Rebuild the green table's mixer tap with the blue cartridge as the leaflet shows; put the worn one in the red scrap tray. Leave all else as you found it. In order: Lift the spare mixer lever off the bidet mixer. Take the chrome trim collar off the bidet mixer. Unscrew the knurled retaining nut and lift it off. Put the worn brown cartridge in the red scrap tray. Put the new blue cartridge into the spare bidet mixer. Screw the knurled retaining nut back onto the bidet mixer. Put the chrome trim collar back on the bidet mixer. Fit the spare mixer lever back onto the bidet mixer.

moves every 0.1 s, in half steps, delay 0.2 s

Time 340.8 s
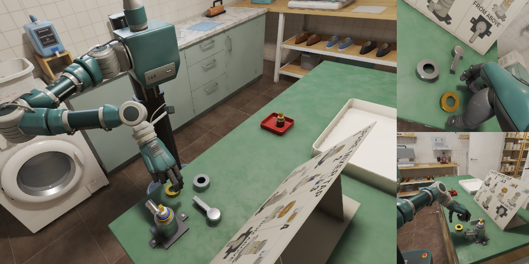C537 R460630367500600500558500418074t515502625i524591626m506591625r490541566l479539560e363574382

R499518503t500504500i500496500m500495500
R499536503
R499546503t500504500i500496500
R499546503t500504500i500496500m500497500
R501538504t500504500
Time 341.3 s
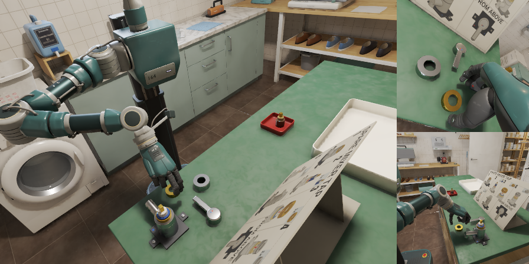C537 R460637367500600500558501418066t515505625i524587626m506587626r490541566l479539560e363577383

R501528504t500504500m500497500r500500499
Rt500501500m500499500r500499500
R501504502t500503500i500498500m500497500r500500499
Rt500500499i499500500m501500500r500499500
Rt500500499i500501500
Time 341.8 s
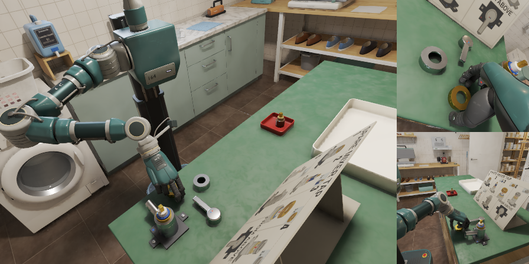C537 R460643367500600500558500418058t515510624i523584626m506583625r490540566l479539560e363579383

Rt500501500i500497500m500497500
Rt500506501i500496500m500495500
Rr500501500
Rt500505500i500495500m500495500
Rt500504500i500495500m500495500
Rt500499500i500495500m500495500
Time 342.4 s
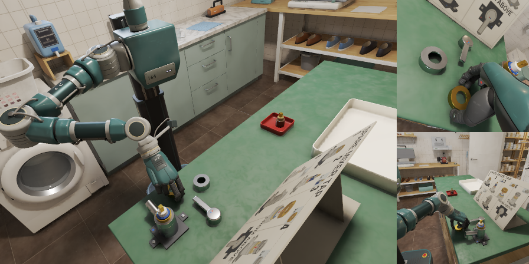C537 R460643367500600500558500418049t515515625i523580626m506579625r490540566l479539560e363579383

Ri500495500m500495500
Ri500494500m500499500
Ri500494500
Rt500502500i500499500m500499500
Rt501514498i499495499m500493498r500500499l500500499
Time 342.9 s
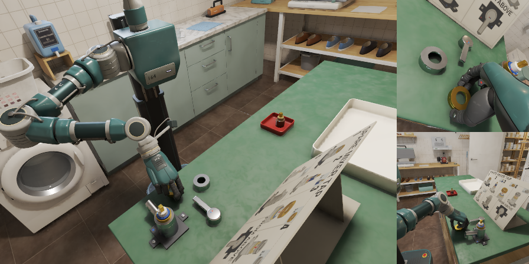C537 R460643367500600500558500418045t515513625i524572626m506575626r490540566l479539560e363579383

Rt502526494i499489497m500488496r500500497l500500497
Rt503534491i498484496m499485495
Rt502531492r500500497l501500497
Rt501529493i498484496m499485495r500500497l501501497
Rt501522495i499487497m500488496
R499494503r500500497l500500498
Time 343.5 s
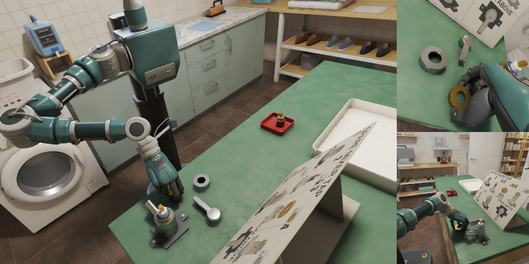C537 R460643367500600500558500418040t516517624i524572626m505573625r490540563l479539556e363579383

R499478503500498500500t501523495m501488497r500500497l500500498
R501456504l500500498
R503436503497498499500r500501497l500501498
R502422499498496501500t501525494i498487497m499487496
R501410496500496500500t502528493i498485496m499486495l500501499
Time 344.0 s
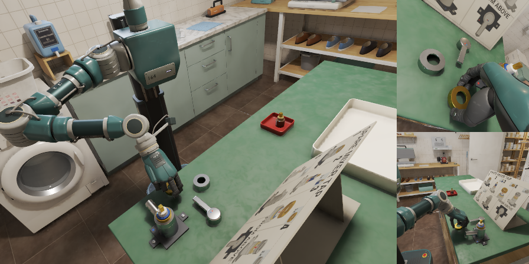C537 R460635367500600500559500419040t515517624i524572625m507572626r491540558l479540552e362576383

R501406485500496500500t502531492i498484496m499484495r499501499l500501499
R501420458t502532491i498483495m500483494
R500440430r499501499e501474497
R501458413r500502499
R501472407
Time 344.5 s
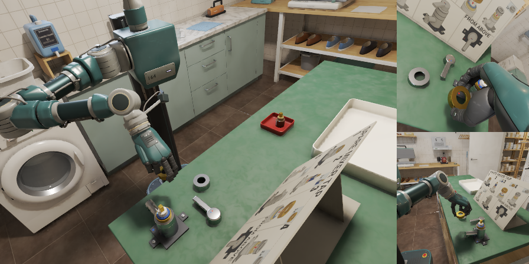C537 R460615360500600500561500421040t515517624i524571625m506572625r490542556l478541551e361568383

R500486410
R499500420
R499524452
R499546485
R501546502
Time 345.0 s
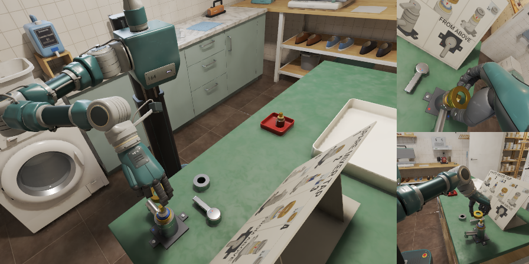C537 R460611336500600500561500421040t515517624i525571625m507572625r490543556l478541551e365568381

R501532504t503533491i497484496m499484494
R501516504
hold
hold
hold
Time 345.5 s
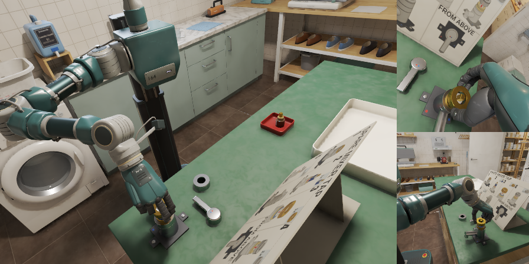C537 R460620335500600500561500421040t515517624i524571625m506572625r490543556l478541551e365571381

hold
R501504502499498503500
R500508500497498505500
R501510502
R501508504
R501506504
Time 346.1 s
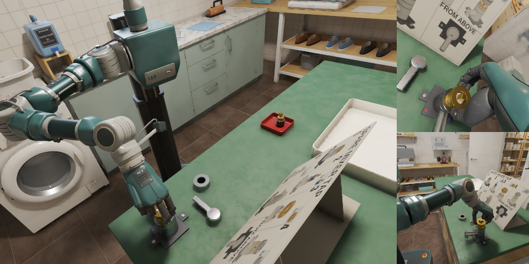C537 R460622335498600499562500421040t515517624i524571625m506572625r490543556l478541551e366571381

R501506502
R501506502
R501506504
R501506504
R501504504
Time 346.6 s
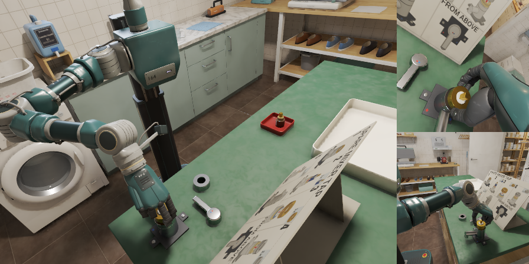C537 R460624335498600499562500421040t515517624i524571625m506572625r490543556l478541551e366572381

hold
hold
R501504502501516502500
R501504502501536502500
R501504504501568502500e539500483
R501502502500598500500
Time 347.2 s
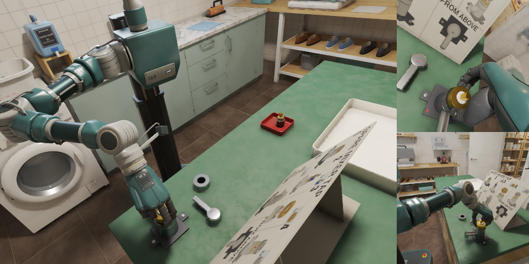C537 R460624335498600499555501416040t515517624i524571625m506572625r490543556l478541551e368572380

R501502502498610501500
R501500502499614503500
R501500504499614503500e597502476
R501502504499612503500e603478481
R501500504501612502500t505533491e601450486
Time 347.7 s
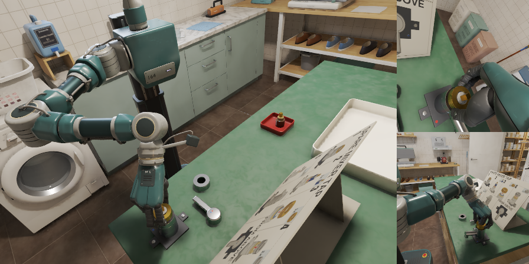C537 R459624335499600502466501406040t514517624i524571625m506572625r490543556l478541551e389573373

R501500504501614502500
R501500504499614503500
R501502504499612503500
R501500504499612503500
R503498501498614501500
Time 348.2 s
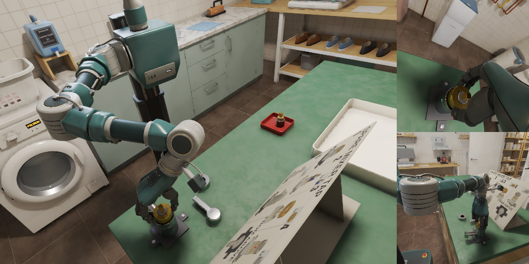C537 R459625335500600503401501483040t514517624i524571625m506573625r490543556l478541551e412566372

R504498501498614501500
R504500501498614501500e539496510
R504500501497612499500t506531491i498481495m500482494
R504500501497612499500
R503500501499614498500t504529492m500480494
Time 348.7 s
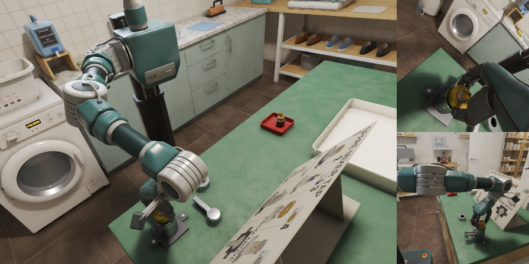C537 R459625335502600501437500577040t515519624i524573626m506574625r490543556l478541551e422563374

R500500500498614501500
R500502500498614501500e401494493
R501502502497614499500
R501502502497614499500t499530492m499482494
R500502500499614498500
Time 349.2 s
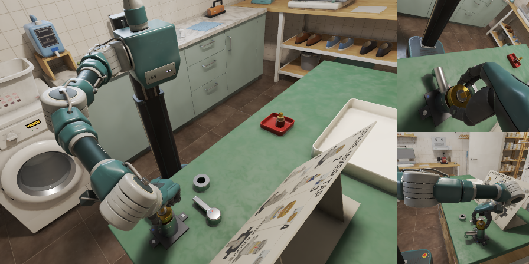C537 R460625335501600498536501593039t519519624i525573626m507573625r490543556l478541551e399563372

R501502502497614499500
R501502502497606499500
R501502502499568498500
hold
hold
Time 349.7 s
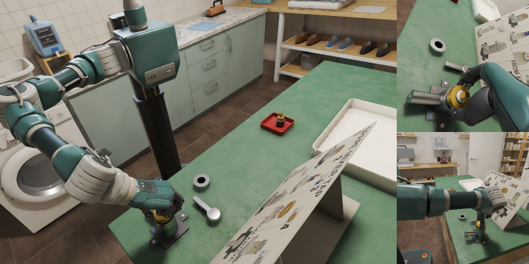C537 R460624335500600497598501521040t517517625i525572626m507572625r490543556l478541551e374559377

hold
R501498502
hold
hold
hold
R501498504
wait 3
R501500502500496500500t500523495i498488497m499489497
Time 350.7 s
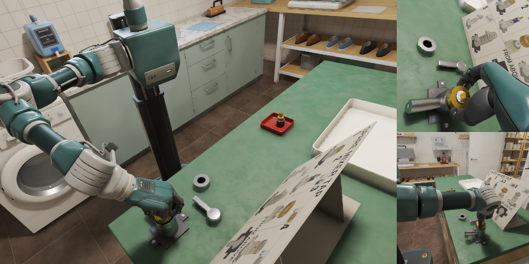C537 R460624335500600498599501517040t516517625i525571626m507572625r490543556l478541551e373558378

R501502502500494500500t500507499i499496499m500497499
R501502502500494500500t500499500i500501500m500501500
Rt500499500i500501500
R499502503500496500500t499499500i500502500m500502500
R499502503500490500500t499498500i500502500m500503500
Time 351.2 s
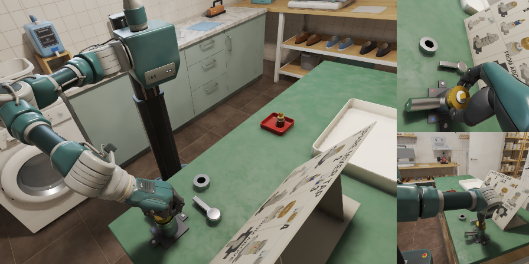C537 R460624335500600498598501521044t517515625i525573626m506573625r490543556l478541551e374559377

R499500503500452500500t499495500i500507500m500507500r500499502l500499501
R501498502500408500500t499494500i499511500m500509500r500498504l500499503
R503498501500390500500t499497500r500496505l500499503
R503498503500386500500i499504500r500498506l501499506
R501498504500386500500i500499500m500501500r500500504l500500504
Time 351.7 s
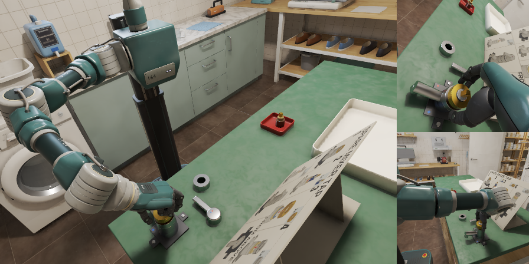C537 R460625335502600497563501578059t516509625i524585626m506583625r490540560l478540554e388563373

R499496504501386502500t499501500r500501503l500500503
R499496504501386502500r500500502l500500502
R501496504501386502500m500499500r500500502
R499498503501386502500r500500502e576486513
R499496503499386503500
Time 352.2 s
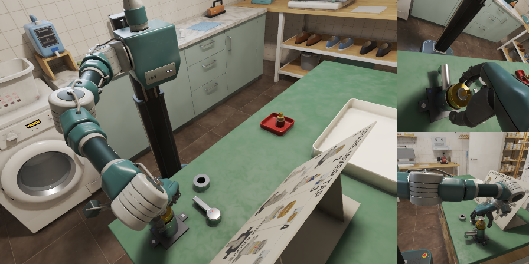C537 R460625335504600500472501596058t515510625i524583626m506583625r490540565l478540558e417565373

R499494503499386503500l501499501
R501496502501386502500
R501498502500386500500
R501500502500386500500e466456500
R499498504500388500500
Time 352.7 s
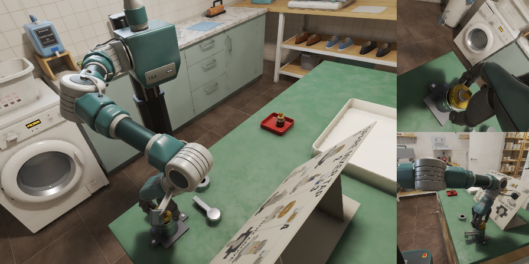C537 R460625335502600503402501520057t515510625i524583626m506583625r490541566l479539560e419556374

R501498504500388500500
R501498504500388500500
R501500504500388500500
R502500506502388499500e407496505
R502500506502388499500
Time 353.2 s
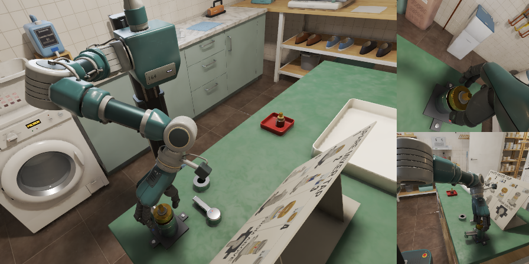C537 R460625335498600502435500424057t515510625i524583626m506583625r490541566l479539560e402546374

R501498504501388497500
R501498504501388497500
R501498504501396497500
R499500504501406497500
R500498500499430496500
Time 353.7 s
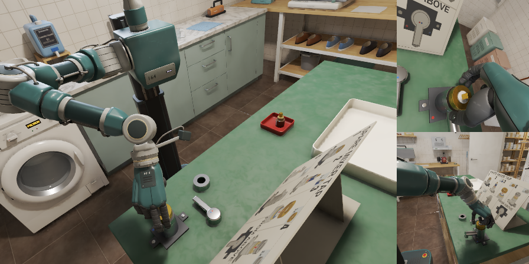C537 R460625335496600500542501409057t515510625i524583626m506583625r490541566l479539560e376549378

R499498498499468496500
hold
hold
hold
hold
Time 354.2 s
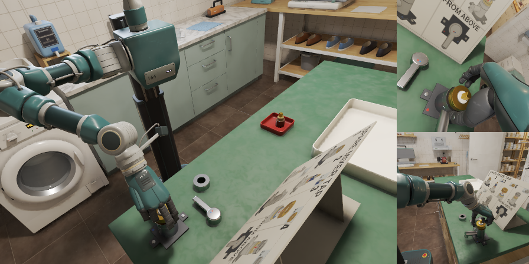C537 R460625335498600499562500421057t515510625i524583626m506583625r490541566l479539560e370551380

hold
R499500504
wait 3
R501498502500504500500t500504500i500495500m500495500
R501498502500506500500
R501498504501506502500m500495500e499510498
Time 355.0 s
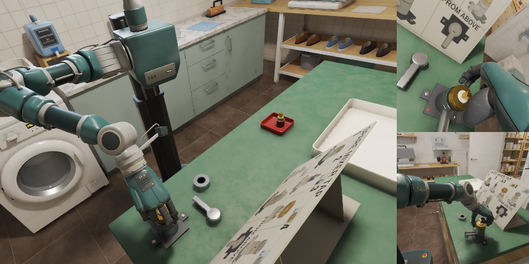C537 R460625335498600499561500421057t515510625i524583626m506583625r490541566l479539560e370551380

Rt500504500i500495500m500495500e497512499
R501500502500502500500t500504500i500494500m500495500
R501498502500504500500t500504500i500494500m500495500
Rt500500499i500493500m500500499
R501498504498510501500t500504499i499497499m500498499
